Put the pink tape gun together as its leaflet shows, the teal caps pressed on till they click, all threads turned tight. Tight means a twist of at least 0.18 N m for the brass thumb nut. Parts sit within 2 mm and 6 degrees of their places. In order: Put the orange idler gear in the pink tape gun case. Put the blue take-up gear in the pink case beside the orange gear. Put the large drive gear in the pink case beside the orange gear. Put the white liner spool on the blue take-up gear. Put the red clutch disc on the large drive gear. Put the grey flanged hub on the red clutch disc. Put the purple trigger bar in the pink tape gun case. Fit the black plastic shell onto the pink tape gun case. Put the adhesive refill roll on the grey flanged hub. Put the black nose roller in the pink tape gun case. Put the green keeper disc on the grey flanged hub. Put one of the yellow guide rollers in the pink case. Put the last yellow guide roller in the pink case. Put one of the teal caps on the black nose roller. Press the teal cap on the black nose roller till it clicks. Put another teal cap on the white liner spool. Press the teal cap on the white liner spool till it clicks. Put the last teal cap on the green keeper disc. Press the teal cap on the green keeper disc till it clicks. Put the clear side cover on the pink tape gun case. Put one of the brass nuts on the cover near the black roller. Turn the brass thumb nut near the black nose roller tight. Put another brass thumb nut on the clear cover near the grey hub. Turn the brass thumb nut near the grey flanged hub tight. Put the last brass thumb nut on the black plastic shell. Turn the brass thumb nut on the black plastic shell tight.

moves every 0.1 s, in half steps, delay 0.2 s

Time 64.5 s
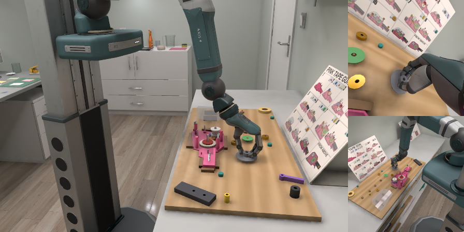C521 R555612458500600500589500455015t516530624i524560625m506560625e504477479

R452434543500496500500
R432462561501494502500
R421480571501492502500
R419488572500492500500
R419498572500492500500
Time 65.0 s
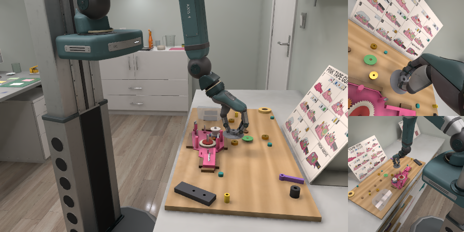C521 R544597468500600500591500458015t516530624i524560625m506560625e500459483

R426510568501492502500
R451530546501494502500
R479544521
R496532506
R501512502
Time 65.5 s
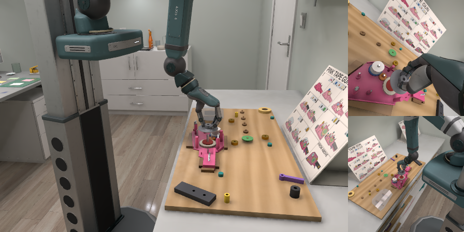C521 R526599483500600500593500464015t516530624i524560625m506560625e502458488

hold
hold
R502502499
R503504496
R501506497
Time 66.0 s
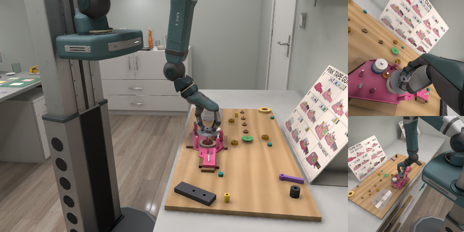C521 R526602483500600500593500464015t516530624i524560625m506560625e504462488

R500508500
R500510500
R500514500
R500518500
R500524500
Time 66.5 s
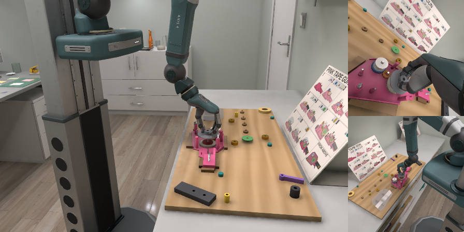C521 R526605483500600500593500464015t516530624i524560625m506560625e504464488

R500526500
R500524500
R500514500t500512497
hold
R500500500
